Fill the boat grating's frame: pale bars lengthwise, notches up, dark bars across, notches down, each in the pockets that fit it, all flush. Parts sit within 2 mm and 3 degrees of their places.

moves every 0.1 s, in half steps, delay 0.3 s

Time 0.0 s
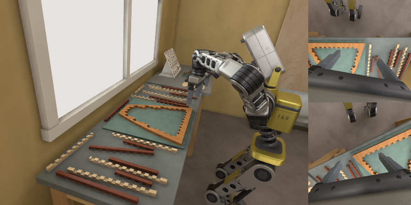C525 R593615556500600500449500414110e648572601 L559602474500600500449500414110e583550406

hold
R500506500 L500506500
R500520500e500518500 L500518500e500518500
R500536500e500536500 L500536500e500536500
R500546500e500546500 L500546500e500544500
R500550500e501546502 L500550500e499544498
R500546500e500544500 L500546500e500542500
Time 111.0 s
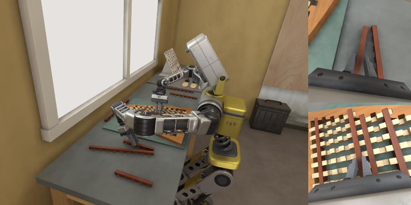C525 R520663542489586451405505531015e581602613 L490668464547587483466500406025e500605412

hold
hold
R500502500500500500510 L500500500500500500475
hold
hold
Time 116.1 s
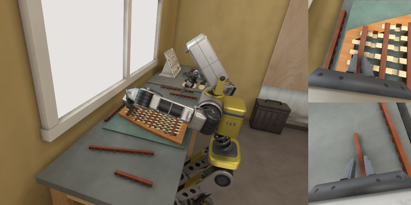C525 R575662651453587515530500595025e655627596 L475661549496583556592524471015e499595452

R500516500 L509504500497500495500
R500514500 L504506500494500483500
R500510500e499508498 L502508499491500473500
R501508502 L500514500490500471500
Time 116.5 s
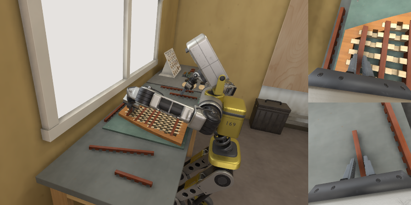C525 R575666651453587515530500595025e655627596 L476662549496584554592524470015e499594454

R500506500 L499516503491500473500
L501514502496500482500
L500512500
L500506500
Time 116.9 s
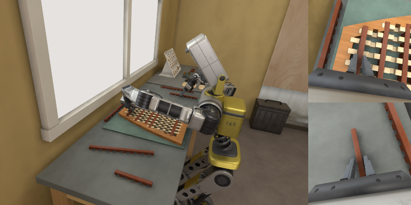C525 R575668651453587515530500595025e655628595 L475664549511587548595505469015e499600457

hold
hold
R500500500500500500475 L500504500500500500510
hold
hold
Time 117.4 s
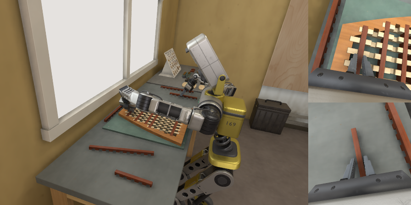C525 R575668651453587515530500595025e655628595 L475665549515587547595500469015e499604460

hold
R500488500 L500490500
R500466500 L499468498
R493446490500504500500 L501452479500494500500
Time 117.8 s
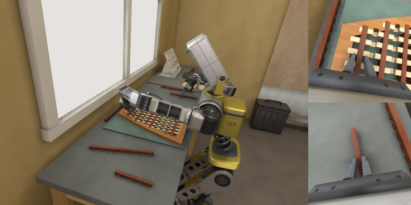C525 R575668651453587515530500595015e655628595 L475665549515587547595500469025e499604460

R478438473502512499500e495492507 L506454444500482500500
R463446451504522500500e496498504 L507468414500472500500
R450466435504530500500e493494508 L508484398500468500500
R443486425504534498500e485484519 L510496395500468500500
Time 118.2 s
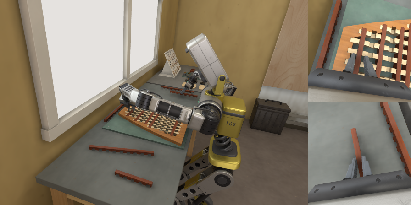C525 R574662650453587516531500595015e655627596 L475660547515587547596500471025e499600457

R441496422505536497500e470476530 L512500394500468500500
R443498421505536497500e453472541 L514502393499468498500
R444500423504536498500e435468550 L511500392499468498500
R444500423504536498500 L511502392499466498500e537492399
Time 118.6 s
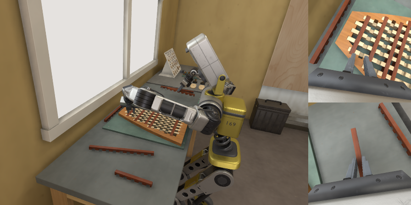C525 R564654637458586528550496586015e653625598 L477655527503587550600501494025e499588434

R443500421504536498500 L511502392499466498500e537522390
R442500419503538496500 L510502390499466498500e543540388
R443500421503538496500 L510500393498466501500e549554391
R445500420503538496500 L510500393498466501500e558568396
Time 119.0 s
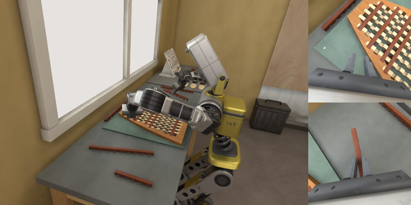C525 R551654620469586541571492570015e639618609 L479655503490587549598500519025e507581412

R445500420503536496500 L508502389497466499500e568568406
R444500418503536496500 L507502387499466498500
R446500417502536495500e346456451 L510500388500466500500
R446498417502536495500e363440434 L510502388497466499500
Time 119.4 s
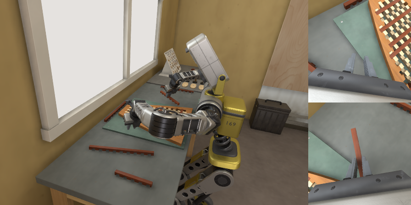C525 R538654601487585551589487544015e597602616 L482655477477586545589500546025e521597383

R444498418503536496500e377436418 L509502386497464499500
R444500418503536496500e393444410 L509502386497464499500
R447500415500536496500e405458402 L508502385497466499500
R447498415500536496500e417478403 L510502384497466499500
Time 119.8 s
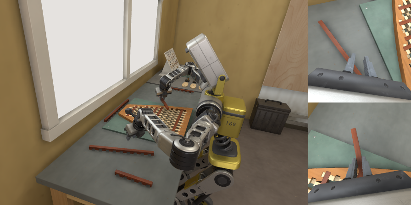C525 R527654585503584554596483521015e573594608 L483655456468586539576499565025e536607371

R446500417500534496500e426490400 L510504384497464499500
R449506423500532496500e437500404 L510506390497466499500
R454508429500530496500e449516418 L510508402499470498500
R466514445499522498500e462526441 L507510423499476498500
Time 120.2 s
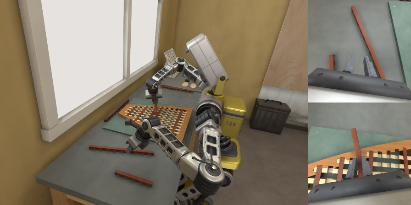C525 R513653565523582552597479490015e547585582 L485656428457586528554500584025e562627365

R478520469499514498500 L504514449497484499500
R488518486500508500500 L503512470497492499500
L501506488
hold
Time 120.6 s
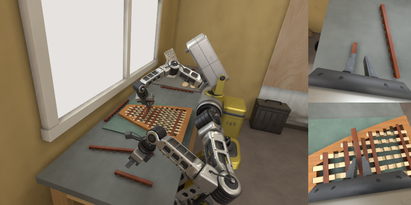C525 R504656551535582546593476472015e538589568 L487657410453586518536499593025e573633366

hold
hold
hold
hold
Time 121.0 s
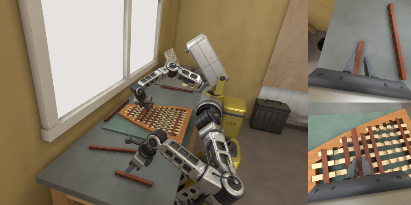C525 R504658550536582545592476469015e538590567 L487659407453587517534500594025e574634366

hold
R499508498 L500504500
R498514496499500498500 L500506500
R497514495 L500510500
R497508495498500501500 L500514500
R497508495495500503500 L502516499
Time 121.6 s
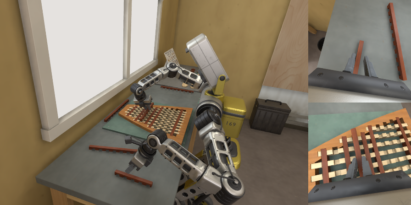C525 R503659550536582545592476469015e538591567 L487659407453587517534500594025e574633366

R498510496492500502500 L502518499
R500508500 L501518502
R496504502496500502500 L500520500
R495504503499500503500 L500518500
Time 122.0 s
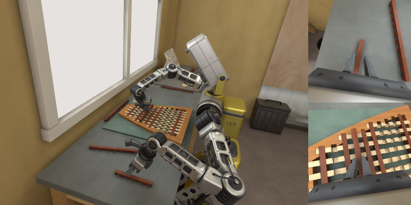C525 R503661549536583542592475470015e537592568 L487663407453587517534500594025e575634366

R493504504501500506500 L500516500e504508503
R495506503504500518500 L500514500
R496508502507500528500 L497512499
R498512501509500531500 L498508501
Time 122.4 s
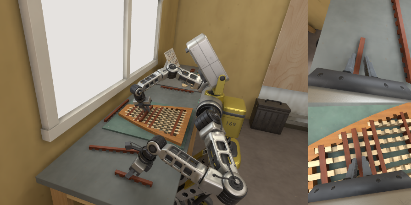C525 R503662549535584541592476471015e537593568 L487666408453587517534500594025e576634366

R500514500509500527500 L498506501
R501514502504500518500
R501518502
hold
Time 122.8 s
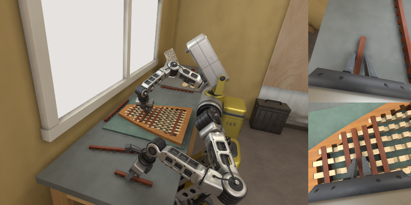C525 R503663549520587546595494470015e540589571 L487668407453587517534500594025e576635367

hold
L500500500
hold
R500502500500500500510 L500500500500500500475
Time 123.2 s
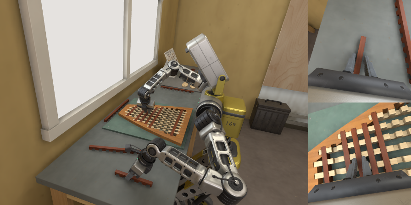C525 R503665549515587547595500470015e540588572 L487669407453587517534500594025e576635367

hold
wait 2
R501488502 L500488500
R500466504 L500466500
R510452524500492500500 L498446514500504500500
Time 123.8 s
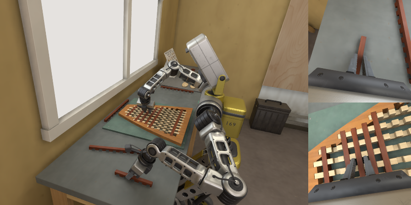C525 R503665549515587547595500470025e540588572 L487669407453587517534500594015e576635367

R527458556500480500500 L494436537498510501500e454482493
R541472583500472500500 L488444566498518501500e436472492
R547488595500470500500 L482466591497524504500e425458492
R549496599502468499500 L480486604497528504500e420444495
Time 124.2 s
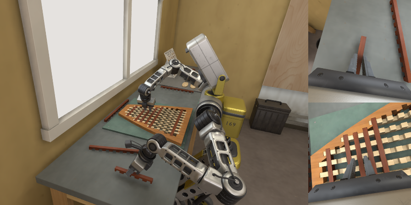C525 R504659551514587547596500472025e543585574 L487662408453587517535500594015e574633366

R549498599502466499500 L480494608497530504500e414436502
R548500597499466498500e600516585 L480498608497530504500
R548500597499468498500e612538587 L480500608498530505500
R549500599500468500500e622560580 L482500609498532505500
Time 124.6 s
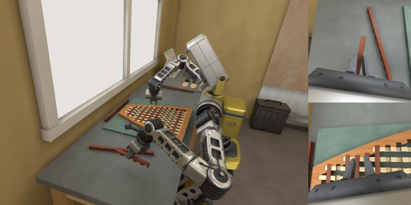C525 R515655574501587550600500498025e564580596 L483654429455586524552503585015e553620365

R548500597500468500500e631572567 L482500609498532505500
R550502596502468499500e638578550 L485500610498530505500
R548502597503466501500e638580528 L488500611500530504500
R549500599502466499500e639584512 L490498610500532504500
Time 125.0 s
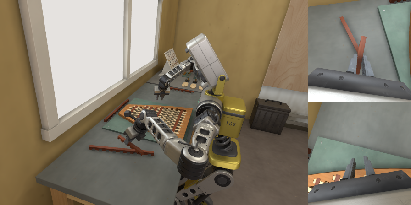C525 R526655595489587548597500523025e591592613 L480654453459586532570507571015e533604373

R549500599500468500500 L492498611500534504500
R549500599500468500500 L495498612501534506500
R548500597502468499500 L498498610501532506500
R550500596502468499500 L500498609501532506500e451480586
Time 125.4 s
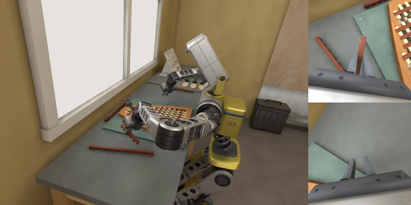C525 R535655613478587544590500544025e614605617 L478654474464585538583510555015e519595385

R548500597500466500500e560550468 L503500610501534506500e457484590
R548500597501466502500e543540474 L507498610501534506500e463494587
R547502595502466499500e527526482 L510498611501534506500e468504585
R547500595502466499500e513514491 L512498610503536505500e474508587
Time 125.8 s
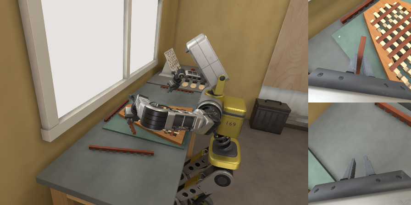C525 R546655634469587538577500564025e635619611 L478654498471584546593514533015e507590404

R545500596500466500500e498502501 L515500608503536505500
R547502595502468499500e488492508 L517500607504534507500
R547500595503468501500e479488512 L517500607504534507500
R545502592503468501500 L515502602503532505500
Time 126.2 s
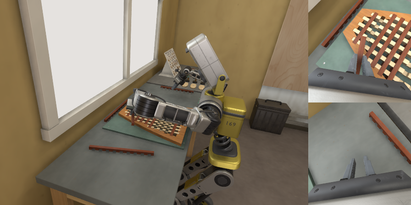C525 R557656655460587529559500581025e641625607 L481654522481583552598518508015e500590424

R541508583502472499500 L513508590503528505500
R532512565501478497500 L510514566504522503500
R522512545502484499500 L504520540504514503500
R514510524502492499500 L500516518
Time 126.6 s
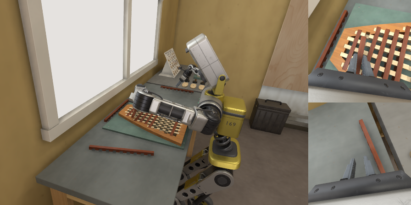C525 R567656675453586518537501593025e637622610 L485654545492582557596522483015e498595443

R507506510 L501508506500502500500
hold
R498500501500500500500 L499500498500500500500
L499500498
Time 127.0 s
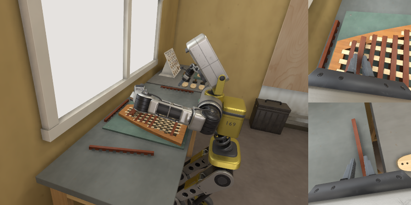C525 R573658686452587512525500597025e629616613 L487657556497580559593524472015e498601452

R500500500
hold
hold
hold
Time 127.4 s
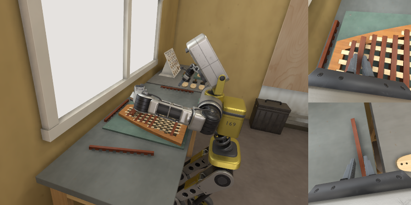C525 R573658686452587512525500597025e629615613 L487658556497580559593524472015e498601452

R500502500 L500508500
R500506500 L499516498
R500510500 L498514496
R500514500 L499508494
R501516502 L499508494495500503500
R501518502 L498512496488500504500
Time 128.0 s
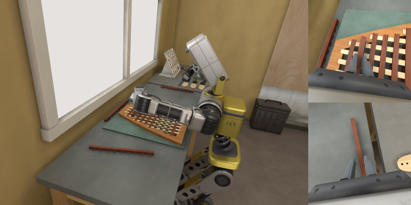C525 R573660686452587513525500597025e629615613 L486660555497580559593524472015e498602452

R500520500 L500510500490500503500
R500520500 L503504501
R500518500 L508504498497500499500
R500516500 L511504499496500496500
